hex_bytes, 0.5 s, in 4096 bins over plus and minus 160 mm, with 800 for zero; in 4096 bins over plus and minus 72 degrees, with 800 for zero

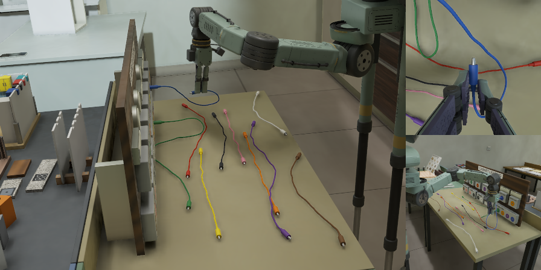R -51 602 1760, -10 99 -4, -34 1 94, 11. Base. Camera 723, -3 41 91, 100 7 0

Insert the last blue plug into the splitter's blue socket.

B9EB70A667D4802971FFC800800800
